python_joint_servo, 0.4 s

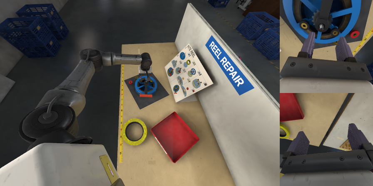R joints 104 72 -94 125 99 -95 53, 400 -340 361, 0 0 -100, 0 -100 0, 94. L joints 65 59 -80 86 78 -78 81, 537 425 134, 0 0 -100, -81 58 0, 51. Torso joints 409. Head 52 60. Camera 200 53 741, 30 39 -87, 79 -61 0
right.servo_j([1.816, 1.257, -1.643, 2.182, 1.725, -1.660, 0.929])
right.gripper.move(0.094)
left.servo_j([1.141, 1.035, -1.396, 1.502, 1.362, -1.358, 1.417])
left.gripper.move(0.051)
torso.move(0.409)
head.move(0.916, 1.054)

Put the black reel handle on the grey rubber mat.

left.servo_j([1.135, 1.002, -1.411, 1.520, 1.351, -1.352, 1.390])
head.move(0.913, 1.053)
